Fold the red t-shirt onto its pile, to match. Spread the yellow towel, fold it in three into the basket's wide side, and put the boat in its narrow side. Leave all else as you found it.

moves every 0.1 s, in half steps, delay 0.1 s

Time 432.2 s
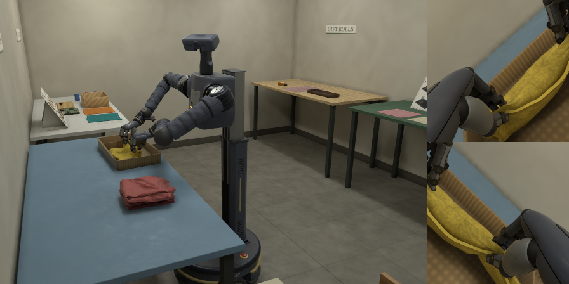C517 R368667781477593472436464432004t516533624i522553626m504551628r488547622l472549609e425586870 L388667744464593498592536515004t515468624i522449626m503450627r487451622l472451610e438626668

R517520509505500493500 L518520508502500493500
R514518506504500496500 L515518508502500493500
R514518506504500496500 L512516508500500494500e511522506
R510510505 L507510505
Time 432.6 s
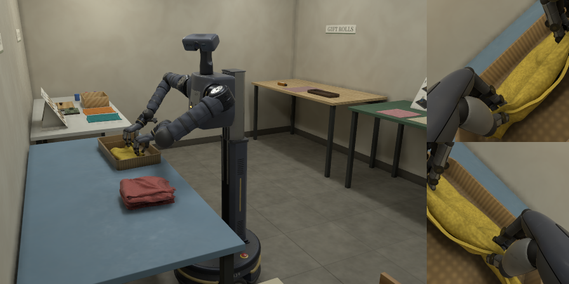C517 R372672783480595475435469431004t516533624i522552626m504551627r488547622l472549609e425586870 L392672746469595499594531515004t515468624i522449626m503450627r487451622l472451610e440630670

hold
L501500499
R500500500
hold
Rt504540481l500500501 Lt505460482i496524488m502514492r500501500
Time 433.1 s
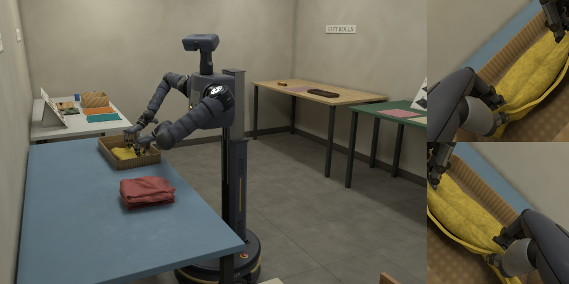C517 R372673784481595476435470431004t516532624i522552626m504551627r488547622l472549609e425586870 L392673746470595498594530515004t515469624i522449626m503450627r487451622l472451610e440630670

Rt502529489i498486494m501495495r499508501l498507502 Lt503471489i498512495m501504496r499494501l498493501
Rt499503498i500508500m500517501r499522501l498521502 Lt500496498i499490500m500489498r499483501l497483502
Rt499483500i500524499m500523499r498532501l500529500 Lt499516500i500475500m500474498r499474501l500471500
Rt499478500i500525498m500523498r500523500 Lt499521500i499476499r500475498
Rt499477500i499523497m501517497r501509498 Lt500522500i499478497m501482498r502485498
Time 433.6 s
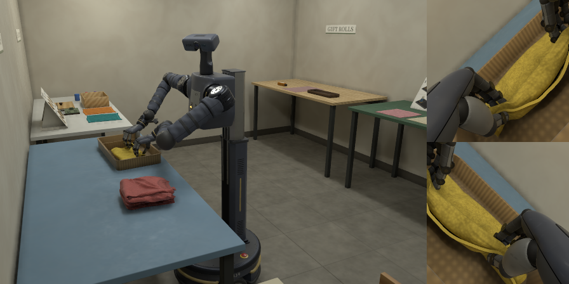C517 R372673784481595476435470431025t515527624i521566626m504568627r486572624l470572611e425586870 L392673746470595498594530515026t515474624i521434626m503432626r486431624l470429611e440630670

Rt500491500i499509499m500508499r502505498l502506499 Lt500509500i499490499m500492500r502493498l502493499
Rt500499500i500501500r501503499l501503499 Lt500501500i500497500m500497500
Lt500497500
Rt500502500m500499500
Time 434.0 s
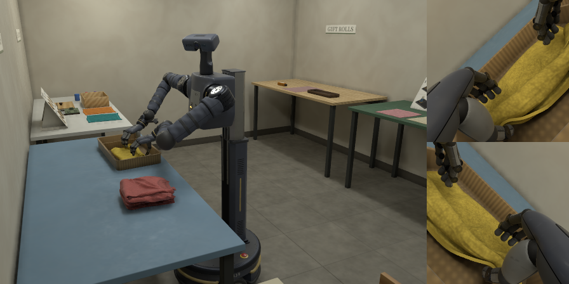C517 R372673784481595476435470431053t515513624i521581625m504580625r488579622l472581609e425586870 L392673746470595498594530515053t515488624i521419625m504420625r488421621l473419610e440630670

Li500501500
R501498501 L501498501
R503494500 L504494502
R504492502 L506492503
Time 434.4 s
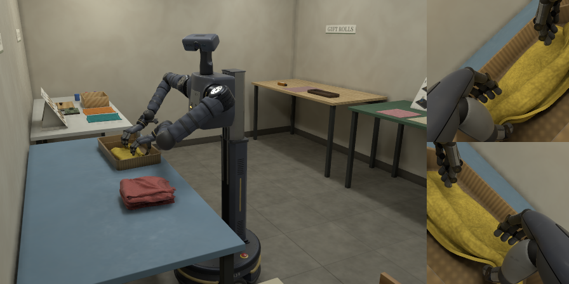C517 R373672784482595476435470431051t515514624i521580625m504579625r488579622l472582609e425586870 L393672746470595498594530515051t515486624i521420625m504420625r488420621l473418610e440630670

R504492502 L504492502
hold
hold
hold
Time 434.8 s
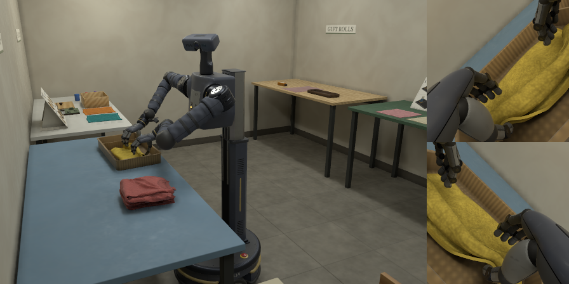C517 R373671784481595476435470431051t515514624i521580625m504579625r488579622l472582609e426585870 L393671747470595499594530515051t515486624i521420625m504420625r488420621l473418610e440630670

hold
R499498501506502495500t500498500i500502500m500503500r500503500l500503500 L500496500503498492500t500503500i500498500m500498500r500497500l500497500
R497494500509502489500 L499494499506498486500
R499492499509502486500t500499500i500501500m500501500r500501500l500501500 L497494500505500485500t500501500i500499500m500499500r500499500l500499500
R496492498511502485500t500496500i500504500m500503500r500504500l501502500 L497494500506500483500t500503500i500496500m500496500r500497500l500497500
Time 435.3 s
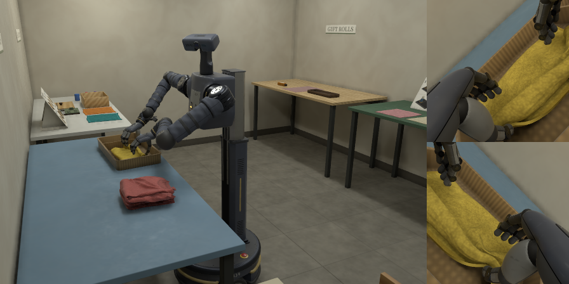C517 R373670784488597481432478430054t515512624i521581625m504582625r488582622l472584609e425584870 L393670747478597501596522516054t515488624i521419625m504419625r488418621l473416610e440630670

R494492500512502484500m500503500e486494494 L496492498508498482500t500503500r500497500e500498497
R494492500512502481500t500496500i500504500m500504500r500504500l500504500 L497492497508498479500t500504500i500496500m500496500r500495500l500496500e496492496
R496492498515504478500t500496500i500504500m500504500r500504500l500501501 L496490498508498476500t500504500i500497500m500496500r500496500l500497499
R494488497515504478500t500496500i500504500m500504500r500504500l500504500 L494488497508496474500t500504500i500496500m500496500r500496500l500497499
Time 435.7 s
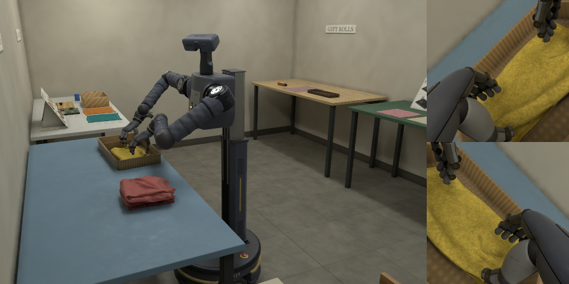C517 R372669785501600491428495430062t515508624i521585625m504585625r488586622l473588609e423585869 L393669747493600507598505519062t515492624i521415625m504414625r488414621l472411609e440629669

R494488500515502475500t500495500i500504500m500504500r500504500l500504499 L494488497510496472500t500505500i500496500m500496500r500496500l500497499
R494490500515502475500i500503500m500504500r500503500l500504499 L496490498511498474500i500496500m500497500r500496500l499495498
R496490498517504477500t500495500i500504500m500505500r500504500l500504498 L496492498510498475500t500505500i500496500m500496500r500496500l499494498
R494490500517504477500i500504500r500504500 L496492498510498475500t500504500i500496500m500496500r500496500l500495498e494490503
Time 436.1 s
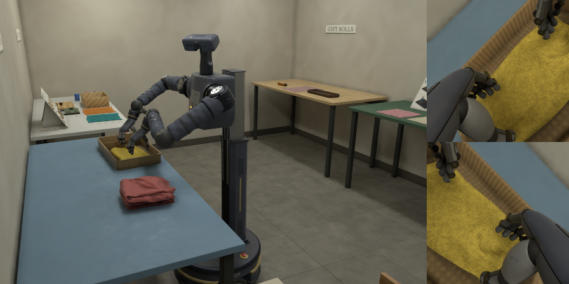C517 R372666785519598503428516433072t515504624i521590625m504591625r487591622l473591608e420594867 L393667746514598515597484520072t515496624i521410625m504410625r488409621l473410609e439628669

R494490500517504477500t500495500i500505500m500505500r500505500l500505498 L496490498511498474500t500505500i500495500m500495500r500495500l500494498e487478498
R494490500517504477500t500496500i500504500r500504500l500502499 L496490498510498472500t500504500m500496500e483468496
R494492500517502477500t500495500i500505500m500505500r500505500l500503499 L496492498508498474500t500505500i500495500m500495500r500496500l499495498e482466498
R494492500517502477500t500496500r500504500l500503499 L496492498510498475500t500504500i500496500m500496500r500496500l500496498e485466498
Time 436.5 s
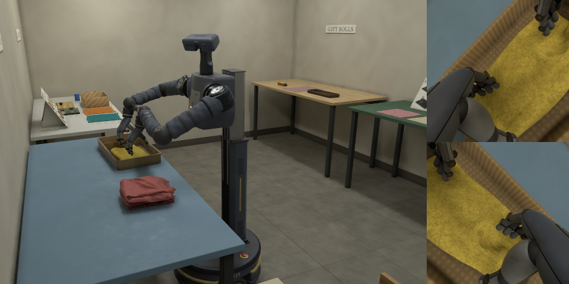C517 R371664785537592514431537438083t515498624i521596625m504596625r487596622l473595607e414604861 L393664747533592522591463520083t515502624i521404626m504404625r488404621l472404606e436622669

R494492500517504477500t500495500i500505500m500505500r500505500l500505498 L496492498511496474500t500505500i500495500m500495500r500495500l500496498e486468496
R494492500515504481500i500503500 L494492497508496476500e487470498
R497496500511502488500 L497496497504498486500i500499500
L500496500502500496500
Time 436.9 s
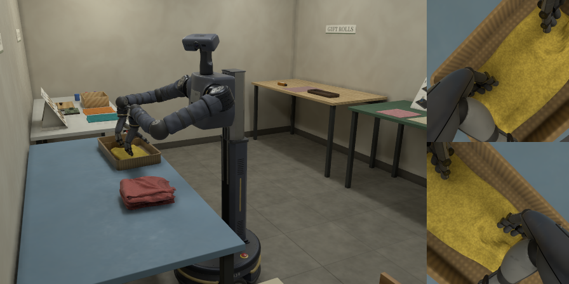C517 R370662786550584522436553444093t515493624i521601625m504600625r487601622l473600605e408610855 L392663746547584528583448519093t515507624i521399626m504400625r488399622l473401605e434617669

R501498501500500500500 L501498501
hold
R503500503 L500496497
R509504510 L503474492e492468485
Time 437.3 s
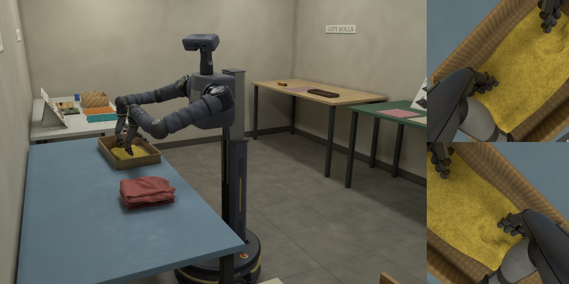C517 R371662786550584522436553444093t515493624i521601625m504600625r487601622l473600604e408610855 L392662746547584528583447519093t515507624i521400626m504400625r488399622l473401605e434617669

R517506519 L506452486e490450477
R523506525499500501500 L508442485e494460478
R523508525 L509446481t500499500m500501500r500501500e500474479
R516514518 L514464465498502504500e507482466
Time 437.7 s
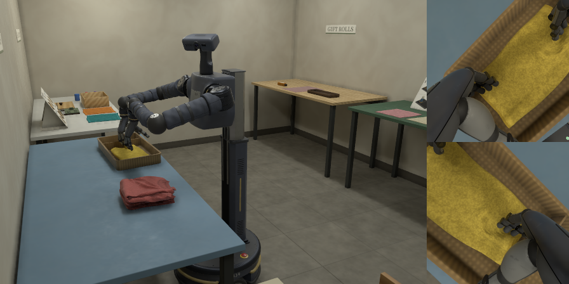C517 R375664791549584521436552443093t515493624i521601625m504600625r487601622l473600604e413605860 L394651743546584528583448519092t515507624i521400626m504400625r488399622l473401605e432608664

R509518510 L518480454494504508500t500498500l500499500
R508520506 L520486447494504508500t500499500i500501500
R508516506 L520484447495504510500t500498500m500501500r500501500
R511510506 L520486447494504511500t501500500i500501500
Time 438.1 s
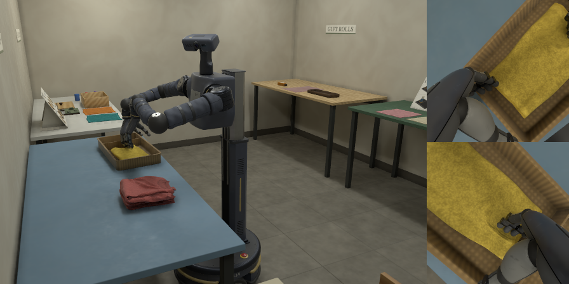C517 R377668793550584521436552444093t515493624i521601625m504600625r487601622l473600604e415604861 L398647732541588524587454519089t515505624i521401626m504401625r488400621l473401605e436606653

R511504506 L521486449492504510500t500499500r500501500l500501500
R513502505 L521486449494504508500i500501500
R513502505 L520486447495504510500t500499500i500499500r500501500l500501501
R510502505 L520486447495504510500i500501500m500501500
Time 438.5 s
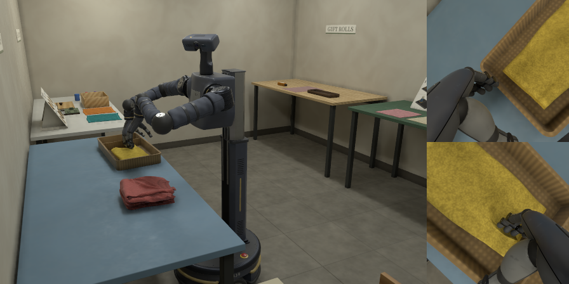C517 R379669794549584521436552444093t515493624i521601625m504601625r487601622l473600604e416602863 L402644720534592519591462518088t515504624i521402626m504401625r488401621l473402605e443604643

R510498505 L521486449494504508500t500499500i500499500r500501500
R508488503 L521486449494504508500t500494501i500503500m500502500r500501500
R503478500 L520486447492504510500t500499500i500501500m500501500r500502500e537484458
R500474497 L520486447494504511500t500495500i500502500m500502500r500501500e542482457
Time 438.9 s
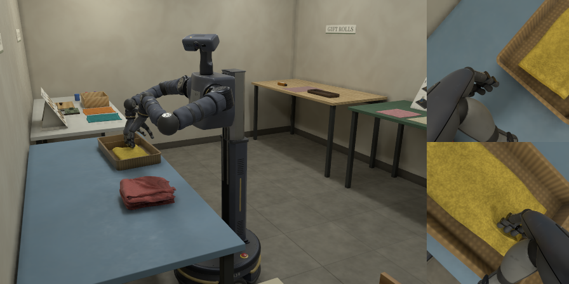C517 R381666795549584521436552444093t515493624i521601625m504601625r487601622l473600604e417599864 L406641708528595513594470517083t515501625i521403626m504403625r488402621l473402606e450601634

R499470499499500501500t500501500i500498500r500497500l500498501 L521486449495504510500t500501500i500499500m500501500r500501500l500501501e545482457
R489460502497500508500t500507501i500496501m500499500r500494500l500495502 L521486449494504508500t500502500i500501500e544490463
R478452506492502515500t500503500i500497500m500497500r500497500l500498501 L521486449494504508500t500502500m500501500r500501500e549488461
R474450507492504518500t500511502i500494501 L521488449495504510500i500502500e553488463
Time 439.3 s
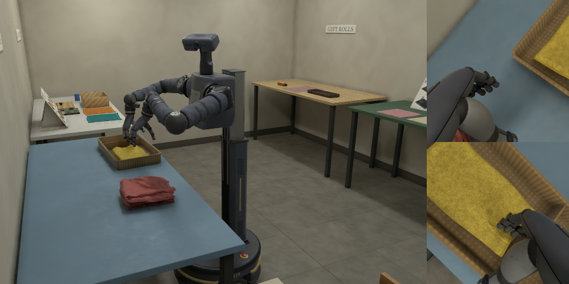C517 R378658795544588518432546442086t515497625i521597626m504600625r487597622l473596606e418594866 L410638697521597509596478515083t515502625i521404626m504404625r488403621l473404607e461598625

R477450507492506518500t500500499i500498500m500497500r500500499l500501500 L520486447494504511500t500501500i500499500r500501500l499499500e554492467
R476448506492504518500t500506501i500497501r500499500 L520486447492504510500t500494500i500502500m500502500r500501500e555492469
R474448507492504518500t501513500i499494501m500496500r500498500l500498501 L521486449494504508500t500501500i500499500m500501500r500502500
R476450506492504518500t500502500i500499500m500499500 L521486449495504510500t500492501i500504501m500503501r500501500
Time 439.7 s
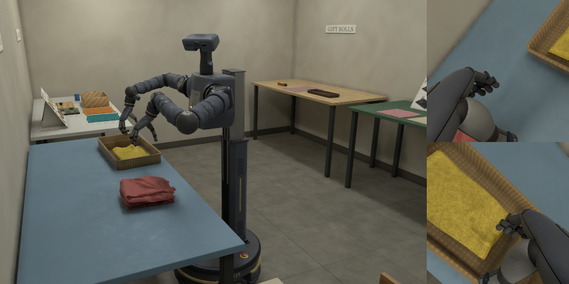C517 R372647796532594512425533443076t515504626i521593626m504596625r487596622l473597606e423583869 L414635685514599504598486513079t515499625i521405626m504405625r488404621l472404607e473596617

R478454506492504518500t500511500i500494500m500496500 L518488454495502510500t500502499i500501499m500501500
R487472504t500491499i500504499m500499500 L511494474l500501500
Rt500492499i500503499 L503498492i500499499
Lt500502500m500499500
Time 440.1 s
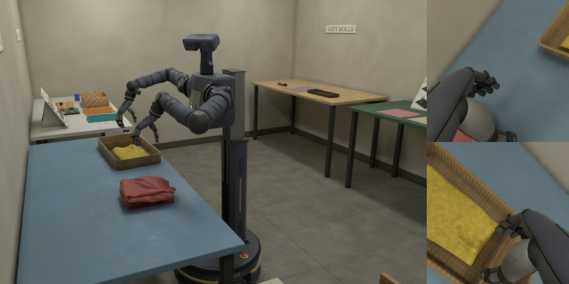C517 R369641797525597508422525443075t515504625i521593626m504594625r487595622l472596607e426578870 L417634678509600502599491512079t515500624i521406625m504406625r488405621l472405607e482595614

hold
hold
hold
hold
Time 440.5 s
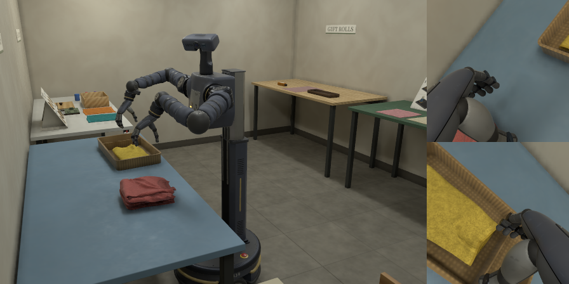C517 R369641797525597508422525443079t515500625i521594625m504594625r487595622l472596607e426578870 L417634679509600501599490512080t515501624i521405625m504406625r488405621l472405606e481595614

L500500500
hold
R503500500
R503500500
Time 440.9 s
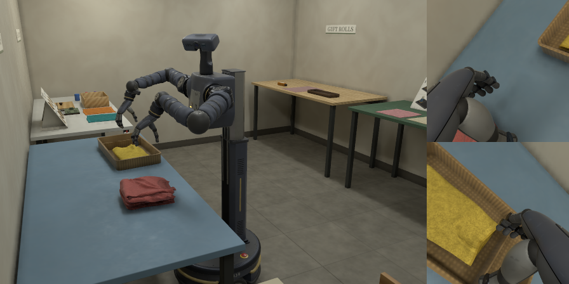C517 R369641797525597508422525443079t515500625i521594625m504594625r487595622l472596607e426578870 L416634679510600501599490512080t515501624i521405625m504406625r488405621l472405606e481595614

Ri500499500m500499500l500499500
R490500522498494504500t500503500i500498500r500497500l500498501
R476502560495484507500t500514501i500492501m500496500r500495500l500496502
R469502588494480508500t500504500i500496500m500496500
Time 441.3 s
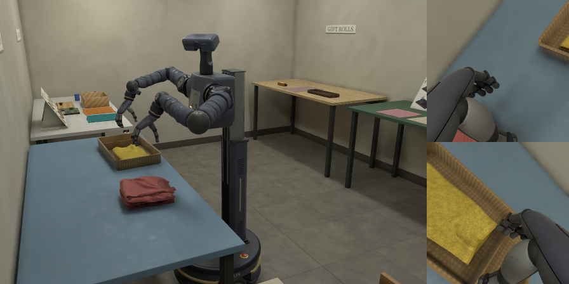C517 R367641803522597508425522438074t515503625i521591626m504593625r488593622l472594607e429573870 L416634678510600502599490512080t515501624i521405625m504406625r488405621l472405606e481595614

R467502592495478510500t500506500i500496500m500497500r500495500l500496502
R467502592497476511500t501514499i500492500m500494500r500496500l500497501
R466502590495476510500t500502500i500498500m500498500r500495500l500497501
R466502590495476510500t500512499i500492500m500494500l500497500
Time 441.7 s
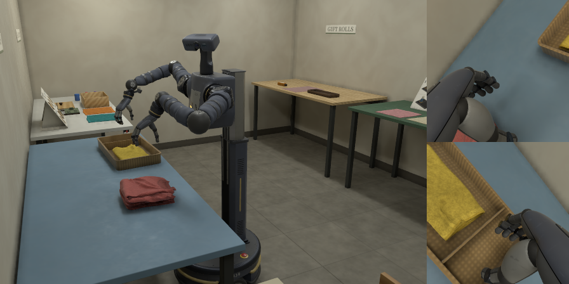C517 R359642823514599507435514426055t516515625i521584626m504587625r488587622l473588610e435568871 L417634679510600502599490512080t515501624i521405625m504406625r488405621l472405606e482595614

R466504590497476508500t499495500i500501500m500499500r500499500
R471510578497478508500t500499500r500498500l500499499
R475518558497482508500t500495500i500500499m500497500r500497500l499501499
R475524547497484506500l499501499
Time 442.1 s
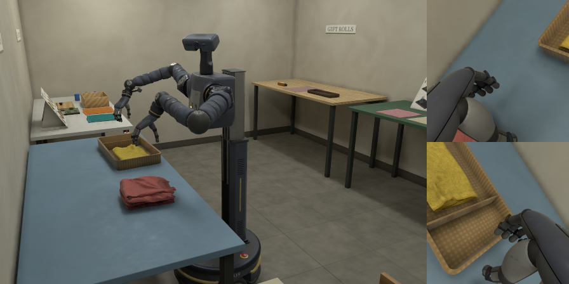C517 R352644840506600505446507416056t515513625i521583626m504585625r488584622l474583611e434573872 L417634679510600501599490512080t515501624i521405625m504406625r488405621l472405606e482595614

R477526543496484504500t500499500i500499500m500499500r500499500l499503499
R478526544496484504500t500502500i500499501m500499500r500498500l499501498
R477524546497484506500t500510499i500495500m500498499r500497500l499500498
R478526547497484506500t500505500i500497500m500498500l499500498
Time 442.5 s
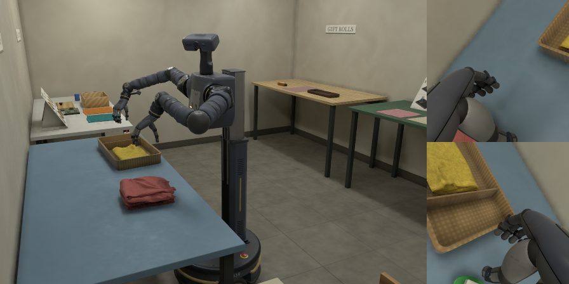C517 R347650850502600502457503410052t515515625i521581626m504582625r488582622l473582610e428580871 L417634679510600501599490512080t515501624i521405625m504406625r488405621l472405606e482595614

R478524544497484506500t501517497i500490499m500494499l500500499
R483518532497488503500t500496500i500501500m500498500
R494508514m500499500
R500500503
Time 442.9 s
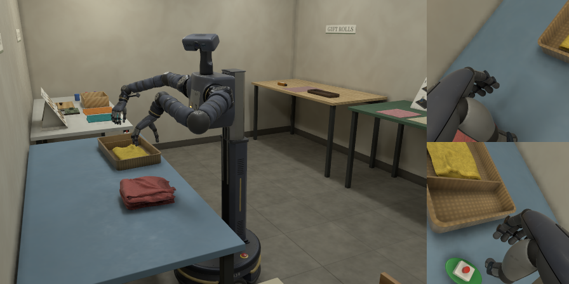C517 R343654857500600499465499406044t515519624i521578625m504579625r488580622l473582609e423586869 L416634679510600501599490513080t515501624i521405625m504406625r488405621l472405606e482595614

R501498499501500501500
hold
hold
R505514506500502500500 L500500500
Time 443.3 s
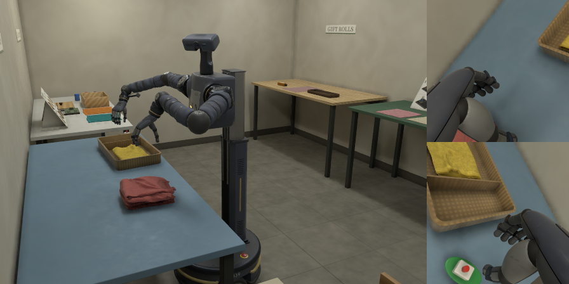C517 R343654857499600500465500406049t515515624i521579625m504579625r488580622l473582609e423586869 L417634679510600501599490513080t515501624i521405625m504406625r488405621l472405606e481595614

R513532518500506500500i500499500r500499500
R519544524501508499500
R520546525501508499500
R515554519500506500500
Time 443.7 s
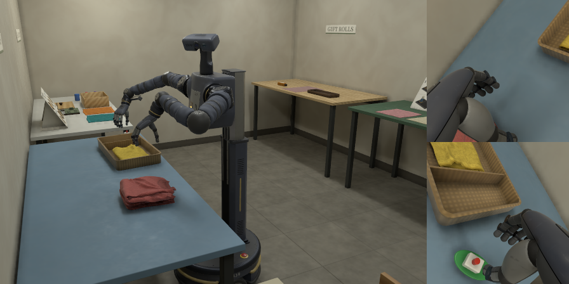C517 R347662861500600500460500408049t515515624i521579625m504579625r488580622l473582609e424585869 L417634679510600501599490512080t515501624i521405625m504406625r488405621l472405606e482595614

R508562512500504500500
R504556504
R500540500
R500522500
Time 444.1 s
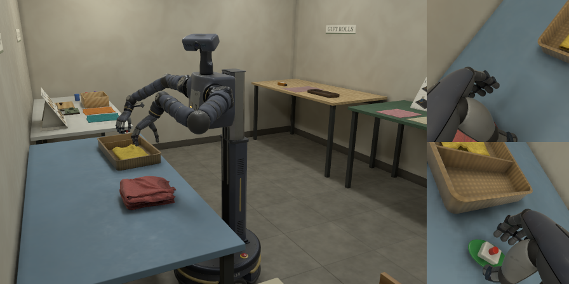C517 R348674862500600500458500409049t515515624i521578625m504579625r488579622l473582609e421590868 L416634679510600501599490512080t515501624i521405625m504406625r488405621l472405606e482595614

hold
hold
hold
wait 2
R497500500
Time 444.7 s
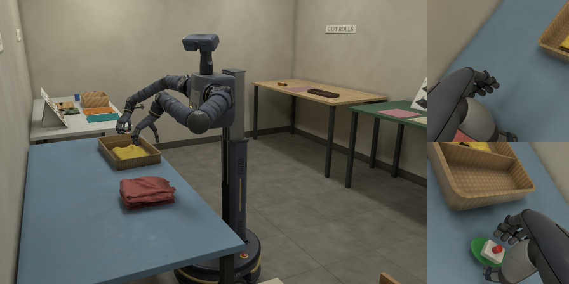C517 R348675862500600500459500409049t515515624i521578625m504579625r488579622l473582609e421590868 L417634679510600501599490513080t515501624i521405625m504406625r488405621l472405606e482595614

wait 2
Rt500501500i500499500r500499500l500499500
Rt500505500i500495500m500495500r500495500l500495500
hold
Rt500505500i500495500r500495500l500495500
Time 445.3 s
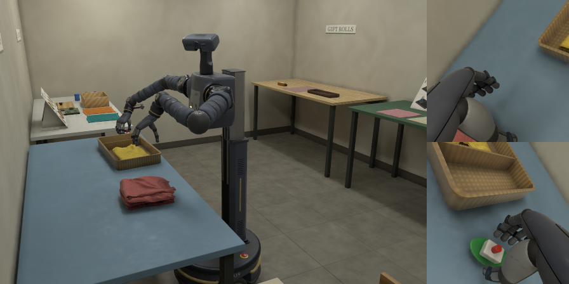C517 R347675862500600500459500409045t515517624i521576625m504577625r488577622l473579609e421590867 L417634679510600501599490512080t515501624i521405625m504406625r488405621l472405606e482595614

Rt500504500i500495500m500495500r500495500l500495500
Rt500504500i500495500r500495500l500495500
Rt500504500i500495500m500496500r500495500l500495500
Rt500504500i500495500m500496500r500495500l500495500
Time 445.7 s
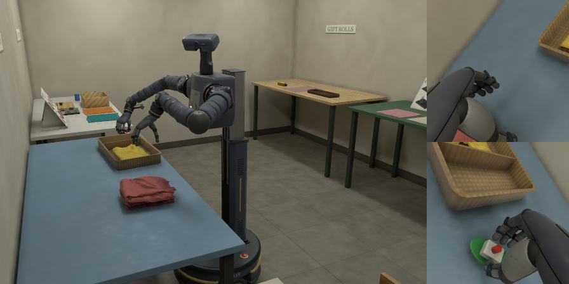C517 R347675862500600500459500409034t515522624i521570625m504571625r488571622l473573609e421590867 L417634679510600501599490512080t515501624i521405625m504406625r488405621l472405606e482595614

Rt500504500i500495500m500496500r500495500l500495500
Rt500504500i500495500m500496500r500495500l500495500
Rt500504500i500495500m500496500r500494500l500495500
Rt500499500i500499500m500496500r500494500l500495500
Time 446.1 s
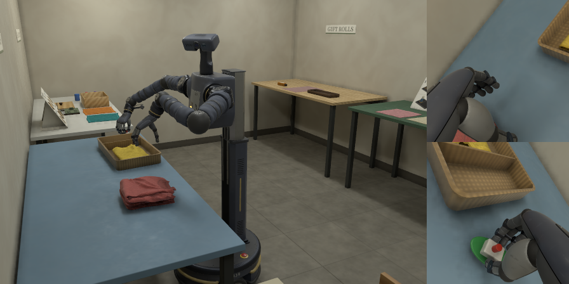C517 R347675862500600500459500409025t515526624i521565626m504567625r488565622l473567609e421590867 L417634679510600501599490512080t515501624i521405625m504406625r488405621l472405606e482595614

Rt500499500m500496500r500494500l500495500
Rm500495500r500494500l500495500
Rm500495500r500494500l500495500
Rt500506499i500497499m500500499r500500499l500499500
